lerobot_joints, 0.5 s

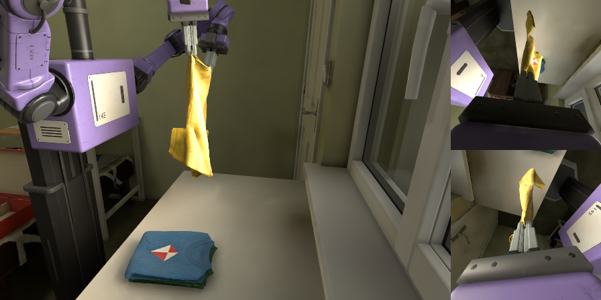R joints 142 29 77 89 0 -114 -19, 410 -44 1264, -2 23 -97, -89 -46 -9, 4. L joints 148 57 59 106 2 -106 -19, 400 171 1201, -14 -45 -88, 98 -17 -7, 3. Torso joints 742. Base. Camera 651 -794 1258, -18 93 -33, 98 19 1
{"right_j1.pos": 142.0, "right_j2.pos": 29.0, "right_j3.pos": 77.1, "right_j4.pos": 89.1, "right_j5.pos": 0.1, "right_j6.pos": -113.6, "right_j7.pos": -18.6, "right_grip.pos": 4, "left_j1.pos": 148.0, "left_j2.pos": 56.5, "left_j3.pos": 59.4, "left_j4.pos": 105.9, "left_j5.pos": 2.0, "left_j6.pos": -106.3, "left_j7.pos": -18.7, "left_grip.pos": 3, "t1.pos": 742.5, "forward.pos": 0.0, "left.pos": 0.0, "turn_left.pos": 0.0}

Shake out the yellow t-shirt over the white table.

{"right_j1.pos": 148.1, "right_j2.pos": 30.6, "right_j3.pos": 70.6, "right_j4.pos": 93.9, "right_j5.pos": 0.7, "right_j6.pos": -107.0, "right_j7.pos": -1.8, "right_grip.pos": 0, "left_j1.pos": 156.3, "left_j2.pos": 50.4, "left_j3.pos": 58.0, "left_j4.pos": 102.3, "left_j5.pos": 3.3, "left_j6.pos": -113.6, "left_j7.pos": -6.5, "left_grip.pos": 0, "t1.pos": 742.9, "forward.pos": 0.0, "left.pos": 0.0, "turn_left.pos": 0.0}
